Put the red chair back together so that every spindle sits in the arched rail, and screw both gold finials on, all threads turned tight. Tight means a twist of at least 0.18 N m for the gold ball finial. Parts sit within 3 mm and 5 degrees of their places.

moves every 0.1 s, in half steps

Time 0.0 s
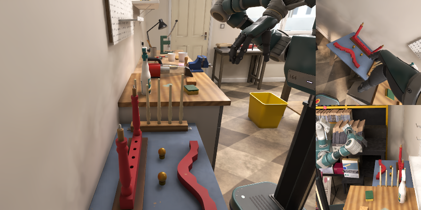C524 R584527414500600500402500478096t515488623i521606624m504606625r487607622l472604602e581483499

R502500499
R502494499
R502482499e499484502
R502464499e500466500
R503450497e500454500
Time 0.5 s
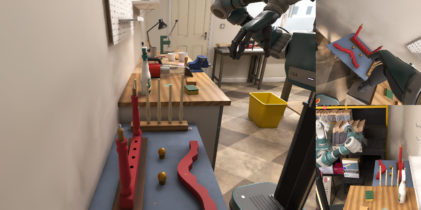C524 R584522414500600500402500478096t515488623i521606624m504606625r487607622l472604602e581480499

R505446497e502454501
R504450499e502456501
R502456499e499460502
R502460499e498462501
R502464499e498462501
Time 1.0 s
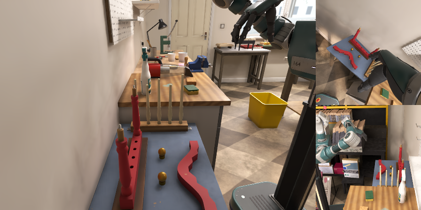C524 R584511414500600499402500478096t515488623i521606624m504606625r487607622l472604602e581468499

R503472497e496464501
hold
hold
hold
hold
hold
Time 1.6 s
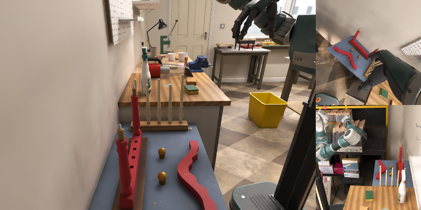C524 R584508414500600499402500478096t515488623i521606624m504606625r487607622l472604602e581464499

R504498499 B501501500
B505505501
B513513501
B523522502
B532530503
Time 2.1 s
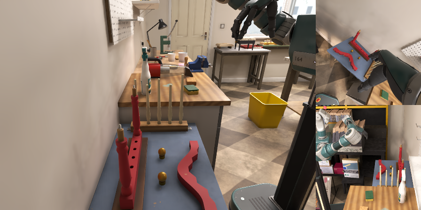C524 R581507409500600499403500478096t515488623i521606624m504606625r487607622l472604602e577464493

B539537505
B545542506
B548546506
B549547505
B549547505
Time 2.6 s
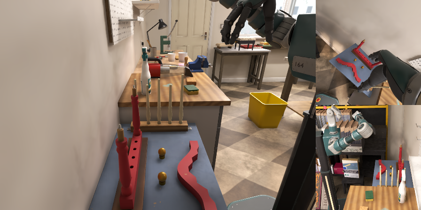C524 R563508380500600500403500476096t515488623i521606624m504606625r487607622l472604602e559464465

B547545505
B543541505
B538536504
B531529503
B523522502
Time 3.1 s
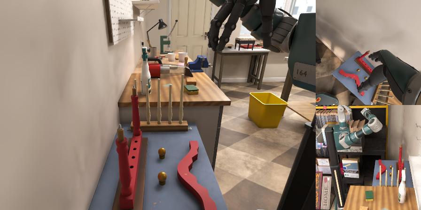C524 R548508354500600500403500474096t515488623i521606624m504606625r487607622l472604602e542463439

B513513502
hold
hold
hold
hold
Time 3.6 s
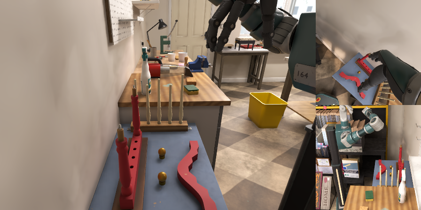C524 R547507351500600499403500474096t515488623i521606624m504606625r487607622l472604602e540463435

hold
hold
hold
hold
hold
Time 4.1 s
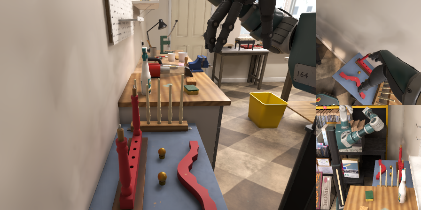C524 R546508350500600500403500474096t515488623i521606624m504606625r487607622l472604602e540464434

hold
hold
E488502
E461507
E430513
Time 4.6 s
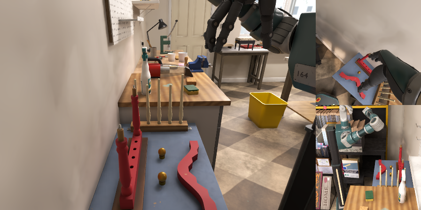C524 R546508350500600500403500474096t515488623i521606624m504606625r487607622l472604602e540464434

E408517
E407518
E429514
hold
hold
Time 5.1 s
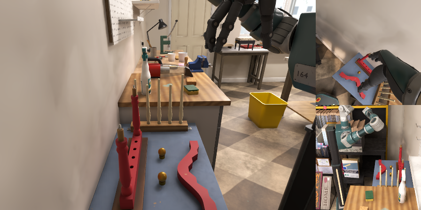C524 R546508350500600499403500474096t515488623i521606624m504606625r487607622l472604602e540464434

hold
hold
hold
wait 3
Ri501500500r500489501l500498501
Ri502500500m501500500r500458494l502476507
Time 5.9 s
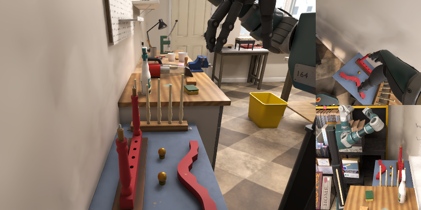C524 R546508350500600500403500474096t515488623i522605624m504606625r487598623l472602604e540464434

Ri502500500m502500500r502437467l506446496
Rm502500500r503452448l507440467
Rl505464455
Rr501497481l501491466
Rl500501485
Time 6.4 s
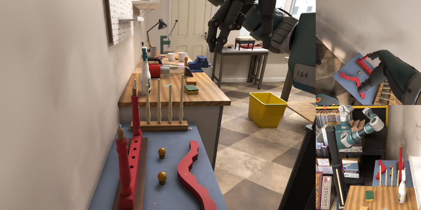C524 R546507350500600500403500474096t515488623i523606624m506606625r490539570l479538563e540464434

Ri500498501r500500495
R500510522500496500500t500506501i500491501m500494500r500501496
R496528561500490502500t500511501i500486501m500488500
R491542593500486502500t500512501i501488500m500488500
R490544601500486502500t500512500i501490500m500488500
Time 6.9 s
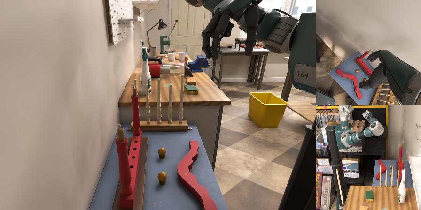C524 R544514364499600499406499467077t515500624i524590626m506594625r490540566l479539560e539469447

R491544599500486502500t500512500i500489500m500488500
R493544594500486502500t500513500i500489500m500488500
R491542595500486502500t500512500i500489500m500488500e553570629
R490538591500486500500t500511500i500488500m500488500
R493524560500490500500t500510500i500494500m500490500
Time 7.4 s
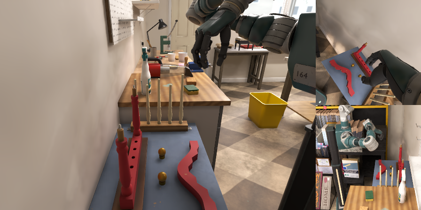C524 R541523386498600499410498457043t515517624i524574626m506576625r490540566l479539560e549487479

R498510523t500503500i500496500m500495500
Rt500503500m500497500
Ri500497499l500501499
Rt501510498i499494498m500494498r500500498l500501498
R504498501t500502500i500499500m500499500r499500500l501500500
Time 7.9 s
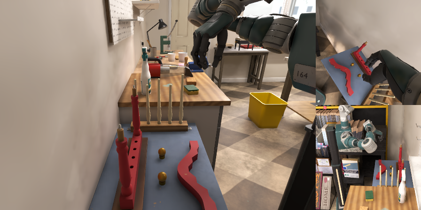C524 R540525389498600499411498455025t516527624i523566624m506567624r490540565l478539559e552489482

Ri500502500m500501500l500500501
R506496499i500503501r500500501l500500501
hold
hold
hold
R502500500
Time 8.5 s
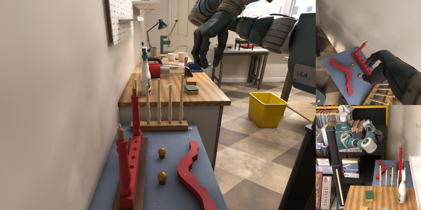C524 R541524389498600499411498455030t515524624i523570625m506569625r490540566l478539560e552489482

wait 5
R503500495
hold
hold
hold
Rt500503500i500498500m500499500
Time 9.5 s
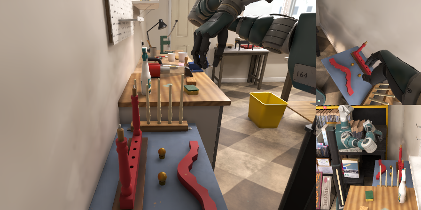C524 R541525389498600499411498455030t515524624i523569625m506569625r490540566l478539560e552489482

R502498498500502500500t500506500i500495500m500496500
Ri500495500
Rt500505500i500495500m500496500
R504500497t500504500i500495500m500496500
Rt500504500i500495500m500496500
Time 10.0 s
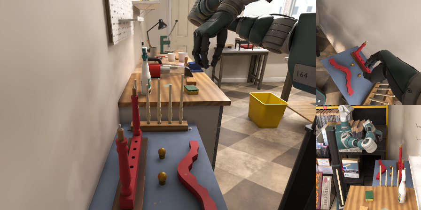C524 R540524389498600499410498456015t515532625i523562626m506563625r490540566l478539560e552489482

Rt500504500i500494500m500496500
Rt500504500i500494500m500496500
Rt500505500i500494500m500496500
R504498497t500505500i500494500m500496500
R504494497t500505500i500495500m500496501
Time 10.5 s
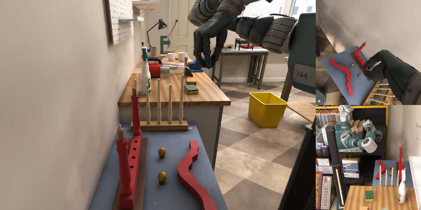C524 R541524389498600499410498456001t515539625i524553626m506557625r490540566l478539560e552489482

R502486498500498500500t500505500m500495500
R502470498m500495500
R499456496500496500500t500504499i499497499m500498499
R488442486500496502500t500507497i499496498m500498498r500500498l501500498
R469436473t500506498m500499499r500500497l501500497
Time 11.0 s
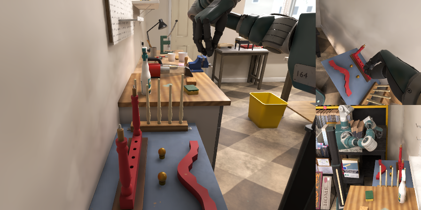C524 R539516388498600499411497454000t515542624i524551626m506552625r490540566l479539559e551486481

R445456450500498500500t500505499r500500497e473476458
R424486433502496500500i499497499r500500497l500500498e461486447
R417504422r500501498l500501498e456494438
R418506420500498502500r500501498e457498432
R426504415499498504500t501504498e460496427
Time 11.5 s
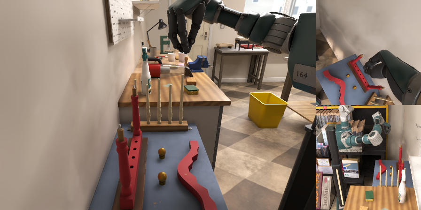C524 R521511372499600500412499452000t515543625i524551626m506553625r490541561l479540556e541482465

R429502410499496504500
R434504405
R438504403500498502500
R441504400500496502500
R441502400
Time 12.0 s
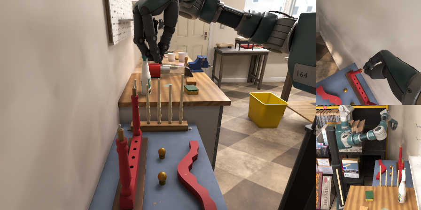C524 R502511345498600500414498449000t515543624i524551626m506553625r490541561l479540555e533481442

R442504402498498502500e485502405
R439504409499498504500e491502408
R434506428499496504500
R429510451
R427510477498498502500
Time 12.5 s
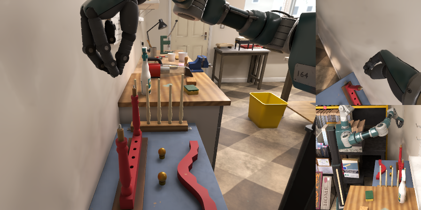C524 R485513327497600499415497447000t515543624i524551626m506553625r490541561l479540555e530483420

R434510492498498502500
R460506500
R488502500500498502500
hold
hold
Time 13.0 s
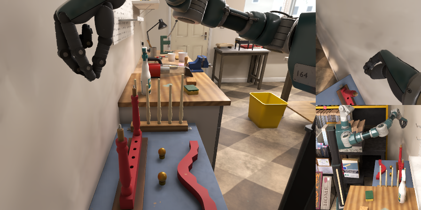C524 R477514327497600499416497445000t515543624i524551626m506553625r490541561l479540555e529485417

R502500498
hold
hold
hold
R522512537
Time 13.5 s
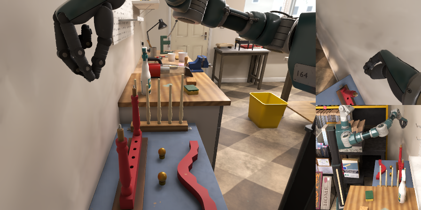C524 R477514327496600499416496445000t515543624i524551626m506553625r490541561l479540555e529485417

R539524577500498500500t500498500i500502500m500503500r500500501l500500501e495510596
R547530602498496500500t500488501i502513502m500511501r500500502l500500502e502512623
R549530602t500482500i501517500m500515500r500499505
R548532598500496498500t500484500i500516500m500513500r500499503l500500502
R547532594502496498500i499507499r500500502
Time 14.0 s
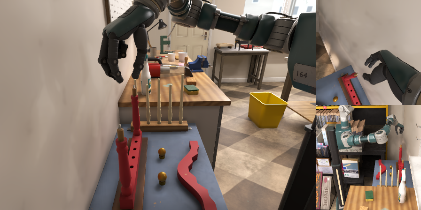C524 R488522352496600498418495443028t515526624i524569626m506568625r490540565l478540558e531489444

R548530594r500500501
R548530598502496500500t500499500l500499501
R548530598500496500500
R546528598500496500500e552524599
R546526596500496498500l501500501e560522594
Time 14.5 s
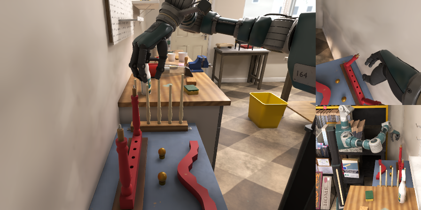C524 R499530378495600498420495441031t515524624i524569626m506570625r490540566l478539559e541496471

R548526596500496498500e570524594
R548524598500496500500
R548522598500496500500
R548520598
R548520598502496498500
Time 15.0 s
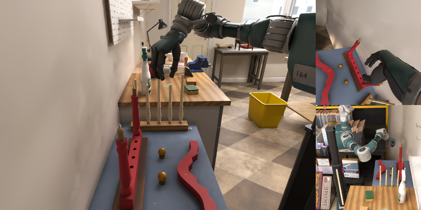C524 R510536401495600497421494438031t515524624i524569626m506570625r490540566l479539560e561503493

R548518598502496500500
R548516598500496500500
R548514600
R546514600500496500500
R546514598
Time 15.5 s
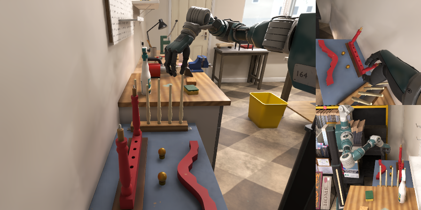C524 R522540429494600497424494436031t515524624i524569626m506570625r490540566l479539560e592510507

R548514598500496500500e626530514
R548514600
R546514600
R546518596
R540520585e589524486
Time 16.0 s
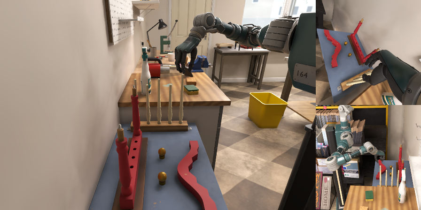C524 R534545455494600497425494435031t515524624i524569626m506570625r490540566l479539560e623516508

R524514551e551518490
R509504519
hold
hold
hold
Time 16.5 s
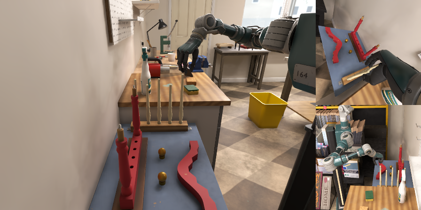C524 R536546460495600497425494434031t515524624i524569626m506570625r490540566l479539560e629519507

hold
hold
hold
R499500496
R497500496
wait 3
R490506502
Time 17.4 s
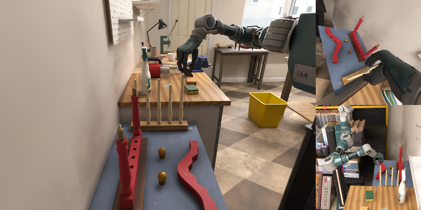C524 R536546460495600497425494435031t515524624i524569626m506570625r490540566l479539560e629518507

R479514505
R473518508
R475520510
R486530504
R496542501
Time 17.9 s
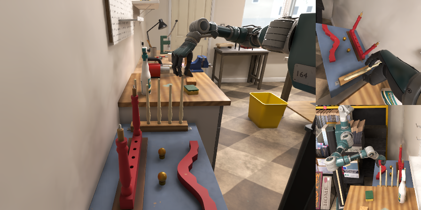C524 R530551462495600497425494434031t515524624i524569626m506570625r490540566l479539560e625517508

R502550498
R502548498e508504499
R502530498e502506498
hold
R502500498
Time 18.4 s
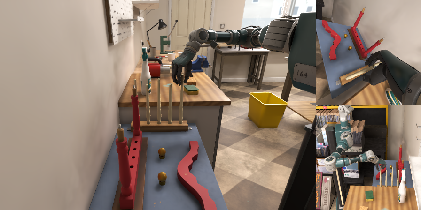C524 R530560462495600497425494435031t515524624i524569626m506570625r490540566l479539560e626517508

hold
Rt500503500i500495499m500498500
Rt500505500i500493499m500495500
R502498498500502500500t500505500i500494500
Rt500504500i500496500m500495500
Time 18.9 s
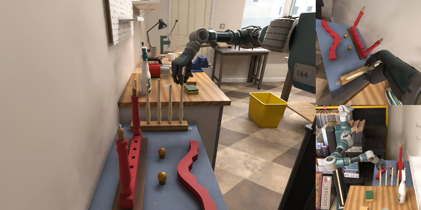C524 R530560462495600497424494435020t515529624i524562625m506565625r490540566l479539560e626518508

Rt500504500i500496500m500495500
R500500498t500504500i500495500m500495500
Rt500504500i500495500m500495500
Rt500504500i500495500m500495500
Rt500504500i500495500m500495500
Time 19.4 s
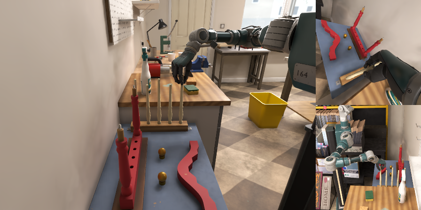C524 R530560462495600497424494435008t515534625i524556626m506557625r490540566l479539560e626517508

Rm500495500
Rt500499500i499500500m500495500
R502494498t500503499i499497499m500500499
R502486498t501508498i499495499m500499499r500500499l500500499
R502470498t501511497i499494498r500500497l500500497
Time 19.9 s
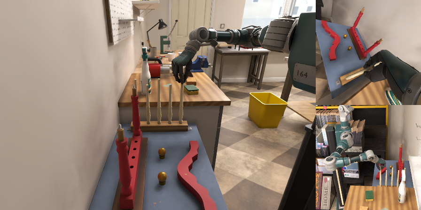C524 R530559462495600497424494435005t514535625i524554626m506554625r490540566l479539559e626517508

R497456494t501509498m500498499
R487440482m500496499r500500497l500500497
R472434466t502508498m500496498r500500497
R450454443502498500500r500500497l501501498e416488509
R433482422m500497498r500500497l501501498
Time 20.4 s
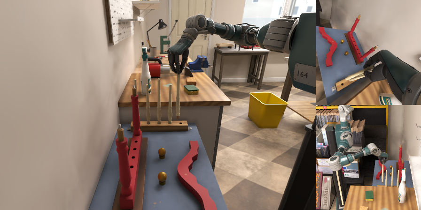C524 R523546454495600498425495435003t515536625i524554626m506554625r491540561l479540555e616515509

R425498409
R428500404t502509497i498494498r500501498l500500498
R438500403t502510497l500500498
R445500399t502511496i498493497m499496498r499501498
R451500396t502511496i498492497l500501499
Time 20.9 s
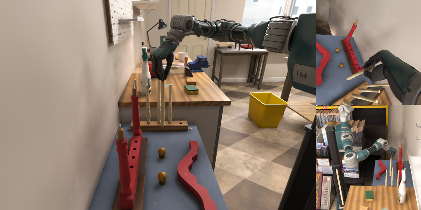C524 R507546432495600498425495435003t515536624i524554626m506554625r490541558l479540552e586509506

R455498394500498502500r499501499l500501499e400480459
R456498392r500501499e401474451
R457500394r500501499e404480445
R457500396e409484438
R454500402
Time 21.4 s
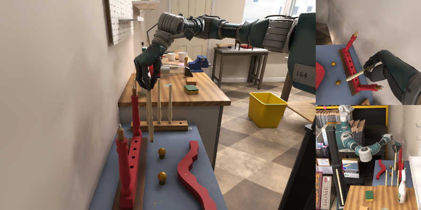C524 R494546402496600498425495434002t515537624i524554626m506554625r490542556l478541551e559504492

R447502419t501510497r500501499
R440504439
R433506464500498502500
R436506482
R461504494t501509498i499494498m500497499
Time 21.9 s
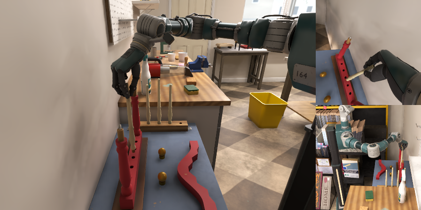C524 R477548391496600498426495433002t515537624i524554626m506554625r490543556l478541551e545503478

Rt501510497i498493498
Rt501509498i498494498
R504498497t501507498
R502500498500500502500
R502500498m500497499r500500501
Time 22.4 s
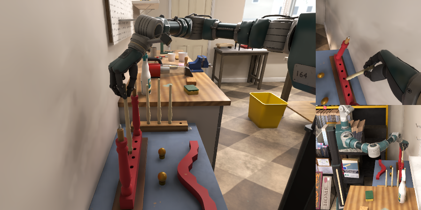C524 R477548390495600498426494433003t514536625i524554626m506554625r490543556l478541551e544504477

Ri499495498
hold
hold
hold
R504498499
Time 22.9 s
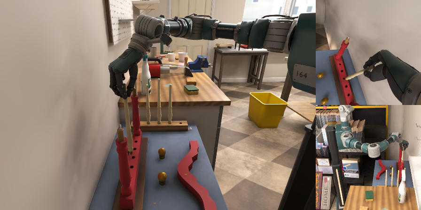C524 R477548391494600498426494433003t515536624i524554626m506554625r490542557l479541551e544504477

R506498499
hold
hold
hold
R507502493
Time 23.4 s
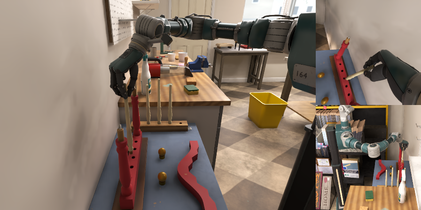C524 R477548391494600498426494433003t515536624i524554626m506554625r490542557l479541551e544504477

R511504490
R514506488
R512506488
hold
hold
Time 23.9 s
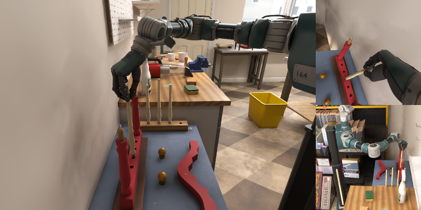C524 R479549389494600498426494433003t515536624i524554626m506554625r490542557l479541551e544504477

hold
hold
hold
R502502500
R500504500
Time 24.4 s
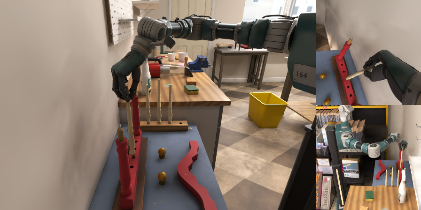C524 R479550389494600498426494433003t515536624i524554626m506554625r490542557l479541551e544504477

hold
hold
hold
hold
hold
